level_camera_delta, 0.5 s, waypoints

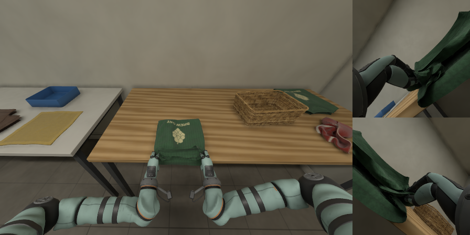R 121 496 312, 0 52 86, 0 -86 52, 1, tips 12 31 104, 19 43 106, 4 46 106. L -90 496 310, -1 52 86, 1 86 -52, 0, tips 13 -31 105, 18 -43 106, 3 -43 107. Base. Head 0 30. Camera 535, 0 64 77, 100 0 0

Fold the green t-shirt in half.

R501507495529499500499t505535480i496474485m501487493 L500507496529500501500t505464480i495527484m502515491 B500500500 E500501
